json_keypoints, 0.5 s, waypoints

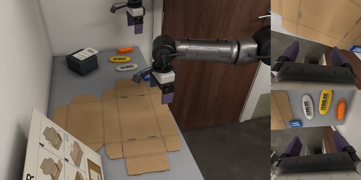R 385 -349 208, 0 0 -100, 0 -100 0, 94. L 440 86 145, 0 0 -100, 0 -100 0, 94. Base. Camera 744 689 686, -25 -74 -62, -94 33 -1
{"right": {"points": [385.0, -348.8, 327.9, 384.7, -291.8, 208.0, 384.7, -405.8, 207.9]}, "left": {"points": [439.8, 85.6, 264.8, 439.6, 28.6, 144.8, 439.6, 142.6, 144.8]}, "base": [0.0, 0.0, 0.000]}

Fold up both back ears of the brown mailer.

{"right": {"points": [403.2, -331.0, 332.4, 403.8, -294.1, 212.4, 402.5, -368.0, 212.4]}, "left": {"points": [458.4, 93.4, 274.2, 457.7, 56.4, 154.2, 459.0, 130.4, 154.2]}}
